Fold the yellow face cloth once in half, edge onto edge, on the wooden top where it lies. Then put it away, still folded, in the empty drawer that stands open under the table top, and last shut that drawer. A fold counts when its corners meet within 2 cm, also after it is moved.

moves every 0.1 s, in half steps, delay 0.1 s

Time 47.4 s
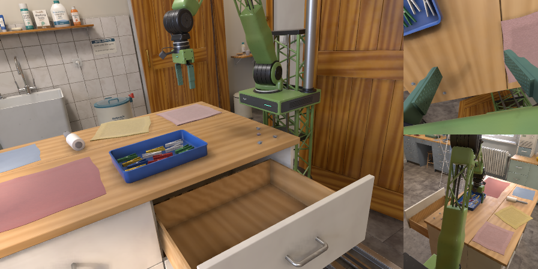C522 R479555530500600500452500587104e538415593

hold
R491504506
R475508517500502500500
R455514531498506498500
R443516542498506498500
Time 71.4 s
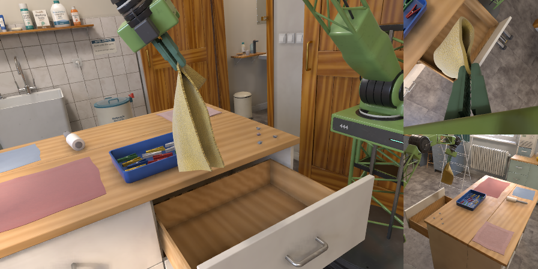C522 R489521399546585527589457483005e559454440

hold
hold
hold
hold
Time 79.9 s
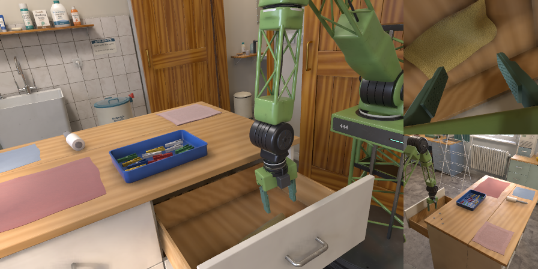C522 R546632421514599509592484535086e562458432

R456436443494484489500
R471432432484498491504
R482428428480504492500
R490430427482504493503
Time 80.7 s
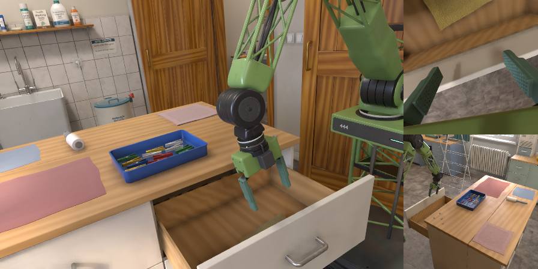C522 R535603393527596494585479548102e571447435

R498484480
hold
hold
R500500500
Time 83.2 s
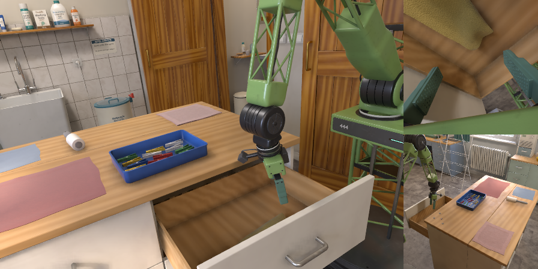C522 R549621426522597514497486599102e566450437

R545538530491466496500
R545538530493466495500
R546540528493466495500
R546540528493466495500
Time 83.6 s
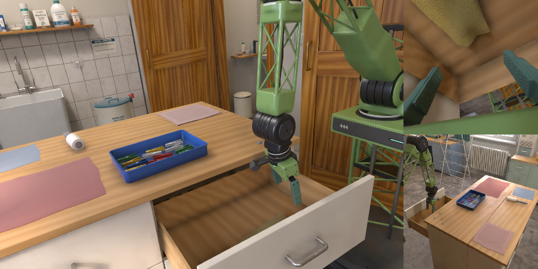C522 R558630433521597514471493595102e562455436

R546538528493468495500
R546540528493468495500
R544542526493466495500
R539540525493468495500
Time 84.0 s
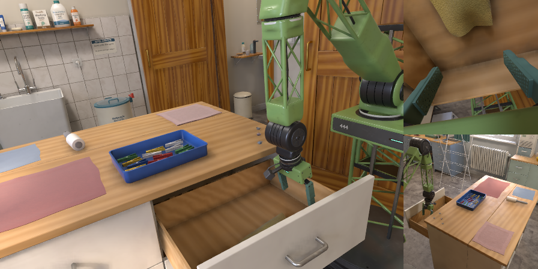C522 R568639439521597514448500585102e557462432

R533540522495476495500
R528540517497484496500
R525546513500492498500
R525550513500496500500
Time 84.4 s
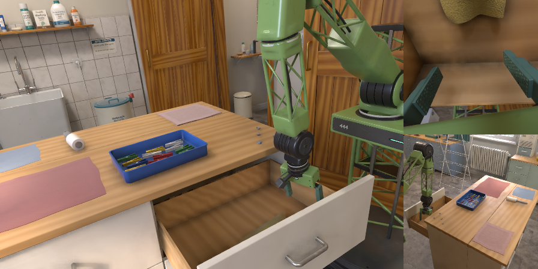C522 R576648444522597514432505573102e551472428

R518550511
R514540508
R509524504
hold
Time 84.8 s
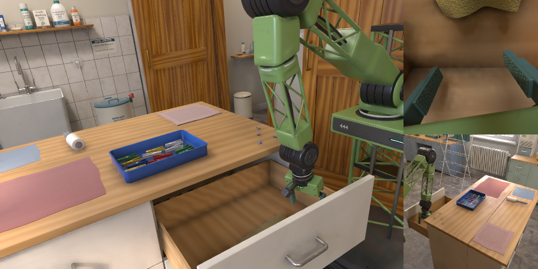C522 R580658447522597514431505572102e544485423

R500500500
hold
hold
hold
R493480497500506500500
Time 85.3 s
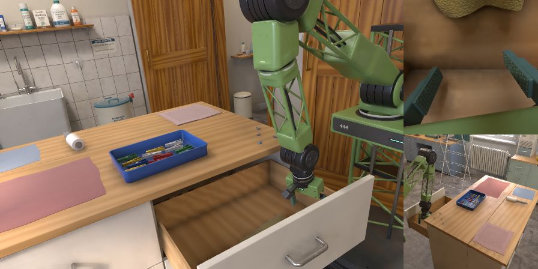C522 R580659447522597514431505572102e544486423

R484456493502510502500
R475436488502512502500
R470430481504516501500
R465434478505524503500
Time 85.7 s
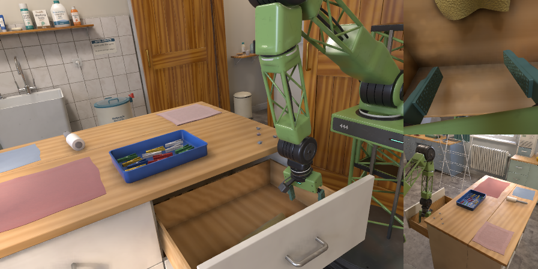C522 R577651445522597514436503576102e549475427

R463444477507530505500
R461454477507532505500
R459460475507532505500
R456462474507532505500
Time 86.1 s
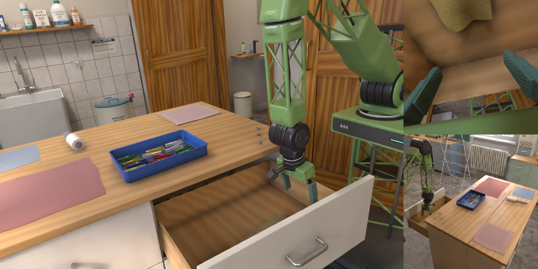C522 R569638440522597514453498588102e557461433

R458462474507532505500
R458462474507534505500
R456462472507534505500
R456462474507532505500
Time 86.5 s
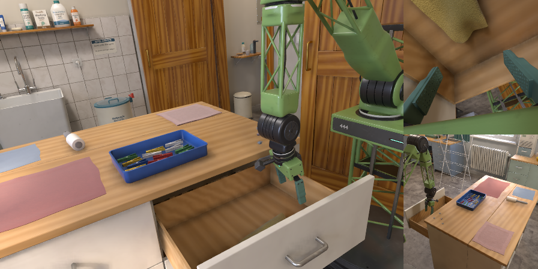C522 R560629434522597514477491597102e562454436

R458462474507532505500
R460464471507532505500
R461466467509532504500
R464466464509532504500
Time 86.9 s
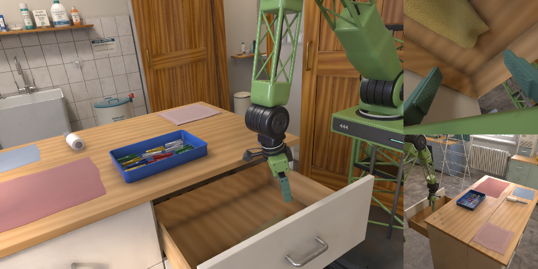C522 R551621428522597514502485599102e566449438

R468466463507532505500
R474470462505532505500
R478474459505532503500
R481476457504532501500
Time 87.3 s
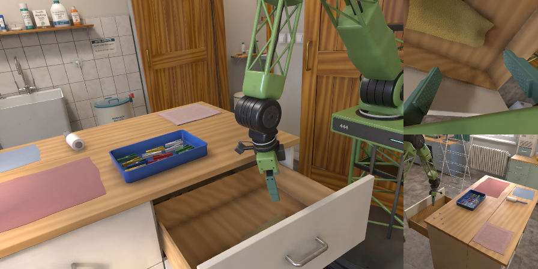C522 R544613420522597514527480594102e569447438

R481478457502532502500
R483478454500532502500
R487478454498534500500
R487478452496534499500
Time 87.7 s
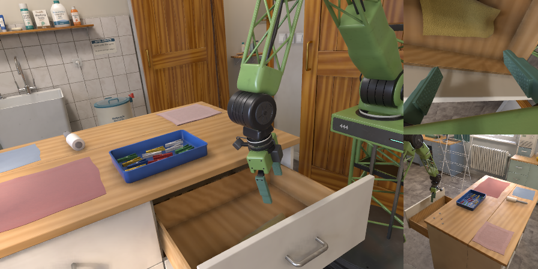C522 R540608410524597510550479584102e571446436

R487478452495534497500
R487478452493536495500
R487478454493536493500
R487480456495534495500
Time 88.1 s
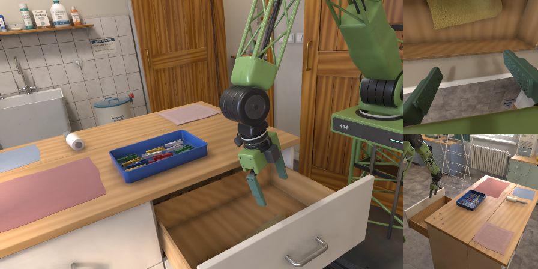C522 R537603399527596500570480568102e572446436

R488482458497530496500
R491484465498524498500
R493488473498518500500
R495494485500510500500
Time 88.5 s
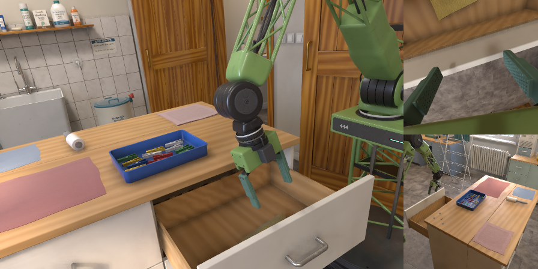C522 R535599390529595492583479551102e572446436

hold
R500500500
hold
R501500496
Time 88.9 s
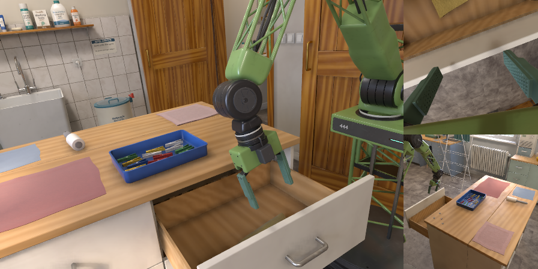C522 R534598388529595490586479547102e573446435

R504500479505498503500
R510500457510498508500
R516502436514496511500
R516506424517496513500
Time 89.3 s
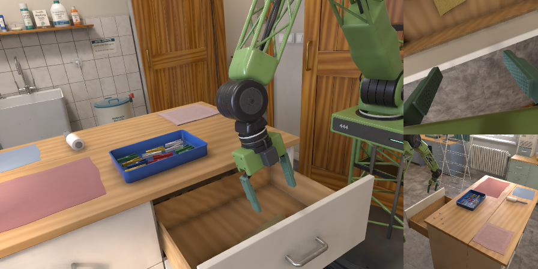C522 R535598384526596494586480547102e575446431

R517528421519496515500
R515552432519496515500
R508580458514496511500
R502594487509498506500
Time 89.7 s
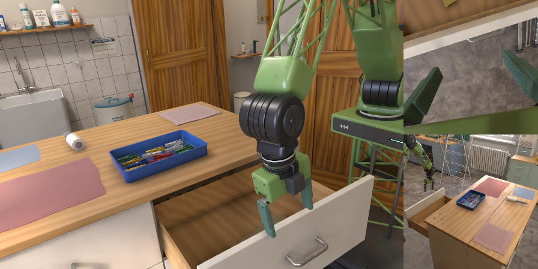C522 R539604367516598508586482547102e581453415

R497588505507498503500
R494570513505498503500
R487544527507498507500
R479522539512498508500
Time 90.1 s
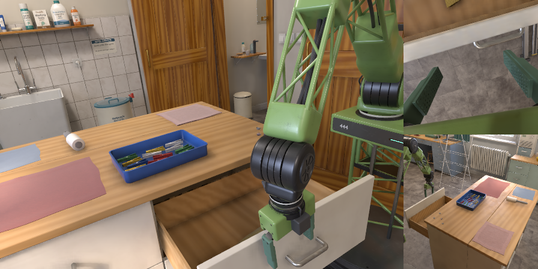C522 R539623367512598514586482548102e576465406

R476508545513498506500
R475502550513498506500
R469500559516496509500
R463500570523496512500
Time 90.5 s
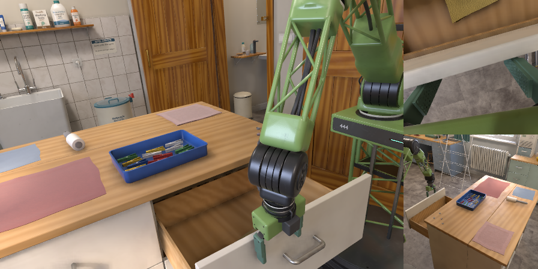C522 R534626376507597523586482548102e573467406

R457500582527496513500
R454500588529494515500
R452500589530494517500
R454500588530494517500
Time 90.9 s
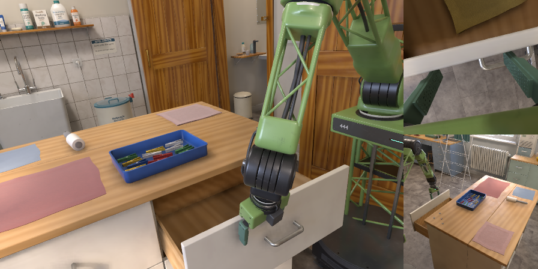C522 R525626392496591540586483548102e570469408

R454498588529494515500
R454498588529494515500
R456500586529494515500
R458500579527494513500
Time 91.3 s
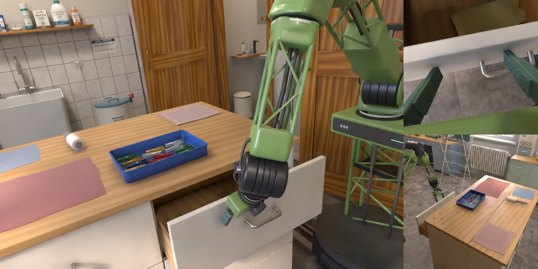C522 R514626411483580558586483548102e564473410

R464500566523496512503
R472500554518498509500
R478500543
R483502536
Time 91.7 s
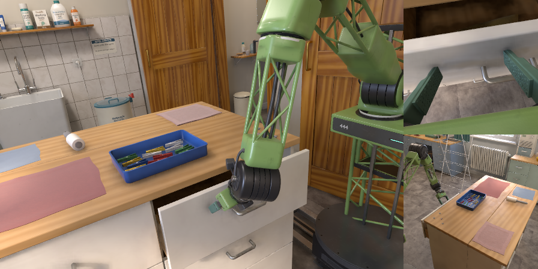C522 R506626426475567570586483548104e558478412

R484502534
R484502534
R483502536
R483502536
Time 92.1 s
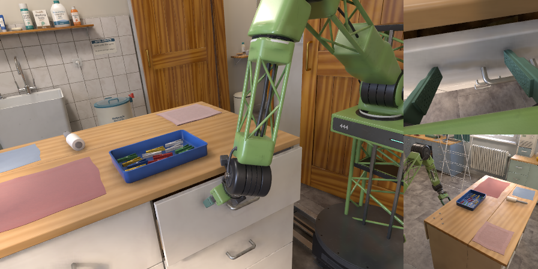C522 R502626433474566570586483548104e555477416

R484502534
R487502529500500500500
R493502518
R496502511
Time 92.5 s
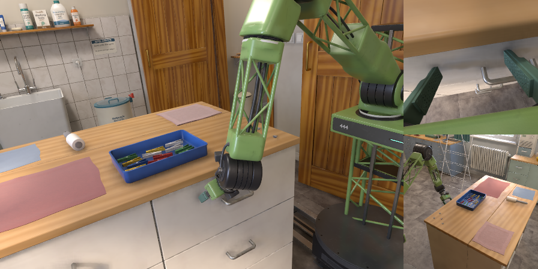C522 R499626439474566570586483548103e552477421

hold
hold
R504492497498500498500
R511480484493502495500
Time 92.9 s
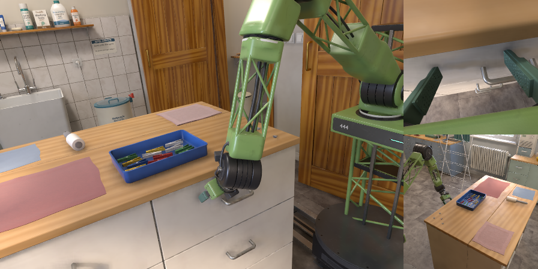C522 R499626439474567570586483548103e552477421

R520468466488502492500
R525462450484502491500
R528458446482504491500
R530456443482504489500
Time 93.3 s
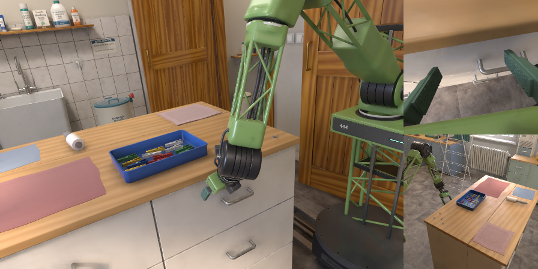C522 R503620433479574564586483548104e557469423

R527460448482504489500
R522466457484504491500
R518476468486502492500
R513482475491502496500
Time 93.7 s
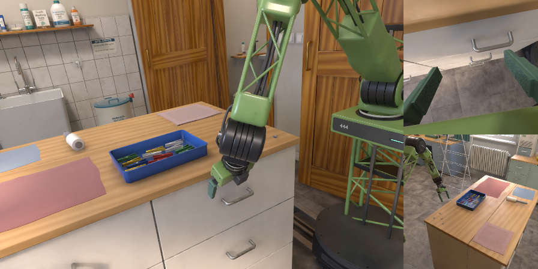C522 R509611422487583555586483548104e565460424

R508490488
R501498496498500498500
hold
hold
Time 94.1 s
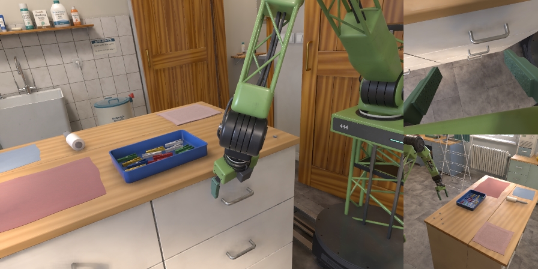C522 R511608418489585551586483548104e567457425

hold
hold
hold
hold
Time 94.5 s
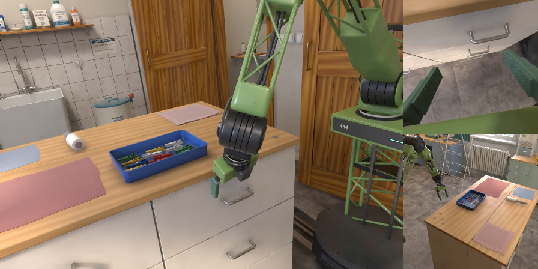C522 R510608419489586551586483548104e567457425

hold
hold
hold
hold
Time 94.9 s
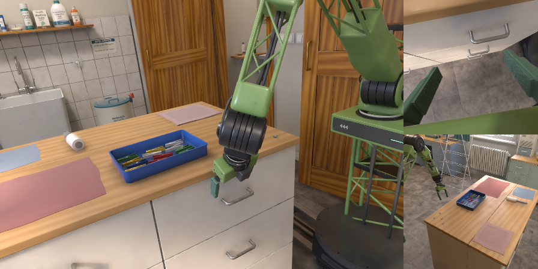C522 R510608419489586551586483548104e567457425

done
